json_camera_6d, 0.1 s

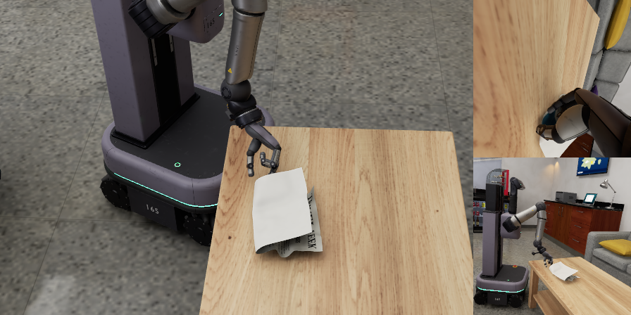R 55 37 1808, -21 98 -2, 98 21 4, 15, tips 12 20 105, 13 59 105, 6 36 62, -8 34 55. Camera 1699, -5 -74 -67
{"arm": {"position": [0.055, 0.037, 1.808], "rotation": [-0.048, 0.014, 0.999, 0.976, 0.214, 0.044], "gripper": 0.015, "thumb": [0.012, 0.020, 0.105], "index": [0.013, 0.059, 0.105], "middle": [0.006, 0.036, 0.062], "ring": [-0.008, 0.034, 0.055]}}

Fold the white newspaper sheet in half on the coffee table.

{"arm": {"position": [0.057, 0.007, 1.822], "rotation": [-0.005, 0.029, 1.000, 0.985, 0.170, 0.000], "gripper": 0.016, "thumb": [0.012, 0.020, 0.105], "index": [0.012, 0.059, 0.106], "middle": [0.006, 0.036, 0.062], "ring": [-0.008, 0.034, 0.056]}}
